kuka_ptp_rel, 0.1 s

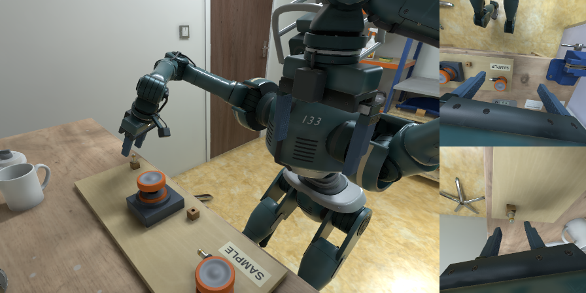R joints 121 46 -109 106 -93 99 -68, 482 -279 85, 24 -38 -89, 84 54 0, 48. L joints 158 41 -121 93 -42 107 -135, 361 229 277, 0 0 -100, 0 100 0, 110. Torso joints 266. Base. Camera 663 420 449, -52 -72 -47, -82 58 2

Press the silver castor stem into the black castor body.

R: PTP_REL {A1 -0.60, A2 0.02, A3 -0.31, A4 0.39, A5 -0.58, A6 -0.41, A7 0.44}
R: GRIP(28.5)
L: PTP_REL {A1 0.04, A2 0.05, A3 0.00, A4 0.05, A5 0.00, A6 0.00, A7 0.02}
